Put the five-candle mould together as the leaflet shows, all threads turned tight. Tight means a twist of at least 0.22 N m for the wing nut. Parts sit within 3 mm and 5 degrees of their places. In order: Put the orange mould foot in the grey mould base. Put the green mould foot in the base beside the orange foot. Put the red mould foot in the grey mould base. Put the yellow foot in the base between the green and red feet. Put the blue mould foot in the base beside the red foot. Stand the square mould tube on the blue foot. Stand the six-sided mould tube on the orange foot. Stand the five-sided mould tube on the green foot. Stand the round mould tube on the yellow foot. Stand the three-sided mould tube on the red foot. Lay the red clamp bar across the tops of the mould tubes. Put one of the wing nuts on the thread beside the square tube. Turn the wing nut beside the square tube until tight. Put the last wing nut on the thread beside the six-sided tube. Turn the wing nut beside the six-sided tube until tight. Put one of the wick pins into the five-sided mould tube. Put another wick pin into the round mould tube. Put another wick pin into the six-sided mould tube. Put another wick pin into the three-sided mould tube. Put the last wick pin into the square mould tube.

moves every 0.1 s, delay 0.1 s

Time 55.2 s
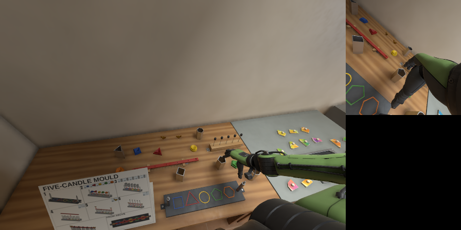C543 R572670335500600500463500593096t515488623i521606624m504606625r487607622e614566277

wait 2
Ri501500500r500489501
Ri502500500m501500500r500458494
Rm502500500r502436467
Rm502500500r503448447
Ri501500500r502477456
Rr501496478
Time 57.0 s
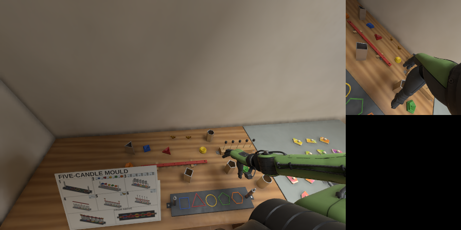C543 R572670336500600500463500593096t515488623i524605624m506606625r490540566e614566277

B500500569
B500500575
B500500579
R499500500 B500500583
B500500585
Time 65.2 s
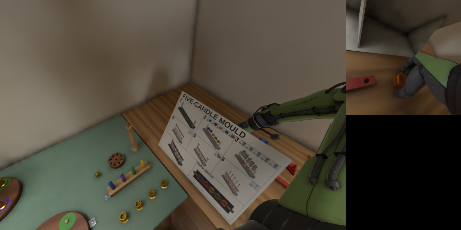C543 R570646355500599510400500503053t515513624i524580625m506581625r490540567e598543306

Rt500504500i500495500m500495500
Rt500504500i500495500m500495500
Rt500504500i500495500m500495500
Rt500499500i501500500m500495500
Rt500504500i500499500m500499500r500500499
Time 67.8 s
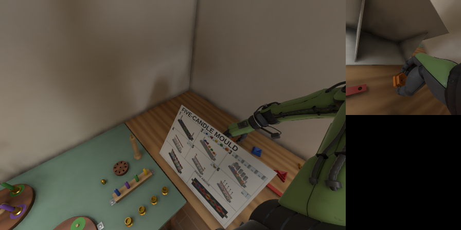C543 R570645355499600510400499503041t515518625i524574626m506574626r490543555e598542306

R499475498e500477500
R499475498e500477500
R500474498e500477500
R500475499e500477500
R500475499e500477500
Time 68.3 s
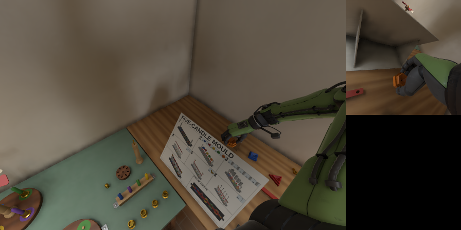C543 R570645355499600510400499503041t515518625i524574626m506574626r490543555e598542306

R500477498e500477500
R500482498e501479500
R500488499e501486500
hold
hold
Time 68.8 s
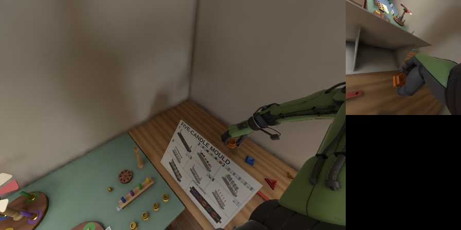C543 R570646355500599510400500503041t515518625i524574626m506574626r490543555e598543306

hold
B497500498
B488500491
R500499499 B476500481
B464501470
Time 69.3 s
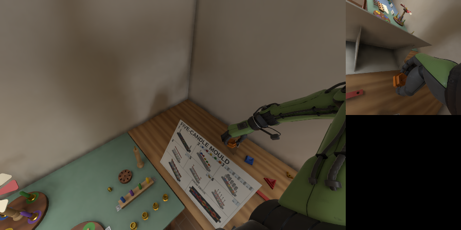C544 R570646354501600510400500503041t515518625i524574626m506574626r490543555e600543302

R503498495 B454502461
B445502454
R501499498 B438503451
B433503446
B431504444
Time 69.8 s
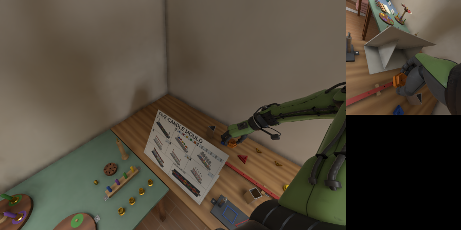C543 R570646354500599510400500503041t515518625i524574626m506574626r490543555e598543305

B431504445
B434503447
B439503452
B446502457
B454502463
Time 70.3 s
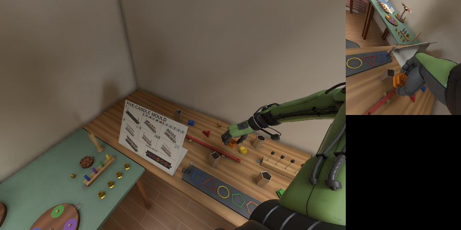C543 R570646355500599510400500503041t515518625i524574626m506574626r490543555e600543302

B464501472
B476501481
R497500502 B489501492
hold
hold
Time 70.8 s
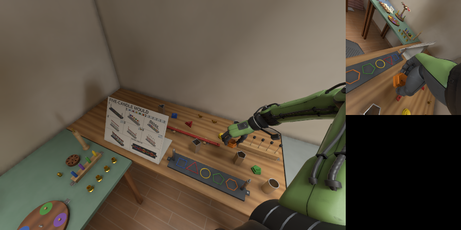C543 R570646355500599511400500503041t515518625i524574626m506574626r490543555e598543306

hold
hold
hold
hold
hold
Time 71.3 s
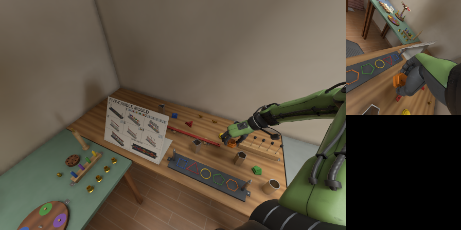C543 R570646355500599510400500503041t515518625i524574626m506574626r490543555e598543306

R502498503500504502500
R506497505501509503500
R509500504502514504500
R509506503502517503500
R508511501502519502500
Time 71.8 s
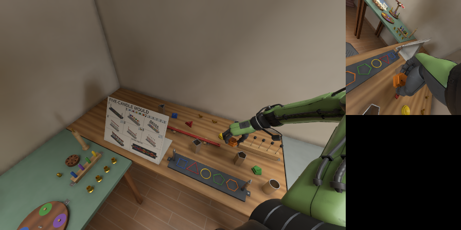C543 R573646357498599512402495521041t515518625i524574626m506574626r490543555e602546301

R507513501502519502500
R506514500501519502500
R505515499500519501500
R504515498500519500500
R503515497501520500500
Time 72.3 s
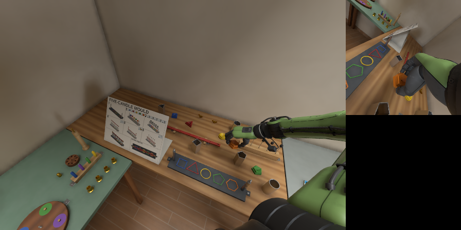C543 R576653356500599514414493550041t515518625i524574626m506574626r490543555e608553292

R502515497501519498500
R500513496502519496500
R498511494503518495500
R497509493504518494500
R498507490505518493500
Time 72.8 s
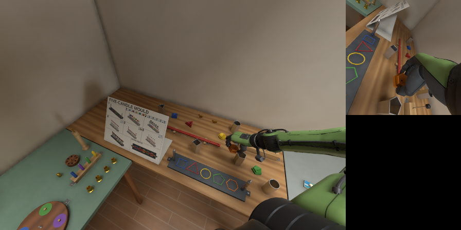C543 R577660354512598516437495578041t515518625i524574626m506574626r490543555e611560286

R498505488505518494500
R499504486503518496500
R501503485501519498500
R503503485500519500500
R504503484500519501500
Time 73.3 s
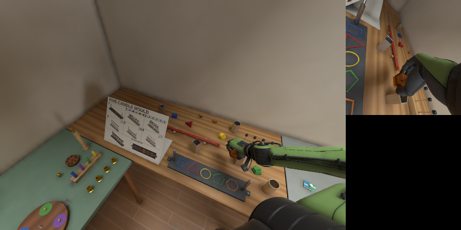C543 R577662347523596515466494594041t515518625i524574626m506574626r490543555e614567278

R504504483499519502500
R503504481499519504500
R502505480500519504500
R500506478500519505500
R498507477500519505500
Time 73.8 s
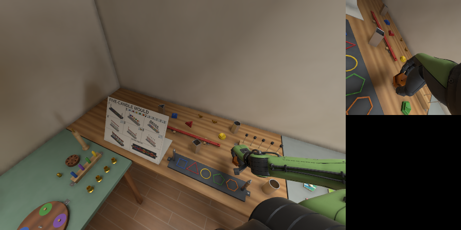C543 R579665338521598507496493600041t515518625i524574626m506574626r490543555e614574270

R497508476500519505500
R495510476499519504500
R493511476499518504500
R492513478498517504500
R492513481497515504500
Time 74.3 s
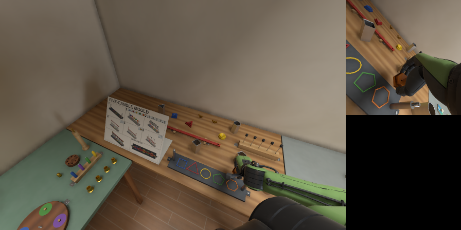C543 R576670325513599499532496595041t515518625i524574626m506574626r490543555e611591255

R492514486497511503500
R493512491497506502500
R496508496498503501500t503516497
hold
hold
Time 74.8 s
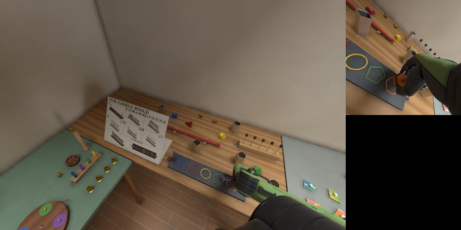C543 R573675320509599495543501590041t516518625i524574626m506574626r490543555e605601248

hold
R500502499e501501500
R500509499t500516497m499493498e501508500
R500517500e501516500
R499521500e501521500
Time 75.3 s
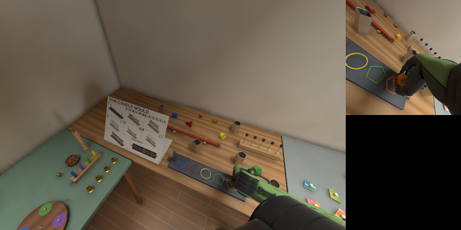C543 R573675320509599494543501590041t517518625i524574626m506574626r490543555e605602248

R499518500e501518501
R499511500e501511501
hold
hold
R500499500
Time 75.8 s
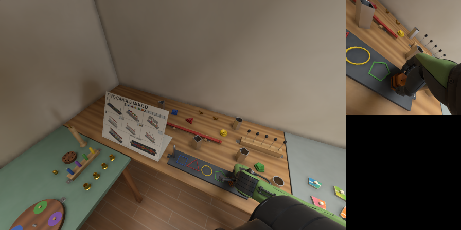C543 R573675320509599495543501590041t516518625i524574626m506574626r490543555e605600248

hold
Rt499516497
hold
R500500499500498500500
R501500499
R501500499
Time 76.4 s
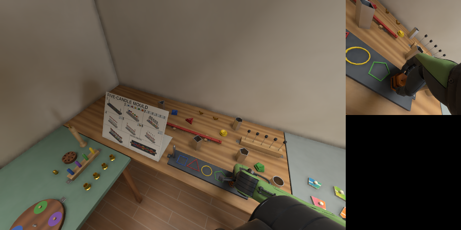C543 R573675320509599495541501591041t515518625i524574626m506574626r490543555e606600248

hold
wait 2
R499500500
R499500500500501500500
hold
hold
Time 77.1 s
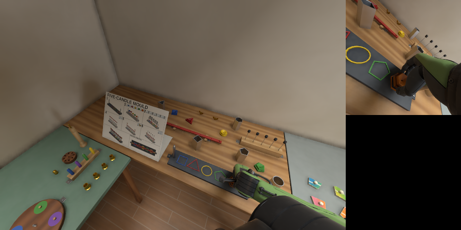C543 R573675320509599495542501591041t515518625i524574626m506574626r490543555e606600248

hold
R499500500
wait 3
R500501500
R500505500e501505500
R500509500e501509501
